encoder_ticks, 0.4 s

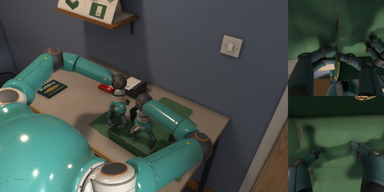R joints 93 38 -71 96 76 -88 -12, 475 -24 19, 1 1 -100, -1 100 1, 72, tips 0 -45 146, 12 44 147, -12 45 147. L joints 105 56 -91 97 -71 71 -34, 453 119 31, -27 -13 -95, 0 -99 14, 1, tips 0 11 129, 12 -7 131, -12 -7 129. Torso joints 407. Base. Camera -147 -479 871, 64 47 -61, 61 -80 2
3109,2475,1245,3144,2911,1050,1906,72,0,-45,146,12,44,147,-12,45,147,3242,2689,1009,3149,1238,2861,1663,1,0,11,129,12,-7,131,-12,-7,129,407,0,0,2048

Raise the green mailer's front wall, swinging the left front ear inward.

3103,2469,1235,3139,2900,1055,1905,74,0,-45,145,12,48,148,-12,44,147,3239,2688,1010,3143,1242,2862,1655,39,0,31,129,12,-30,130,-12,-29,130,406,0,0,2048
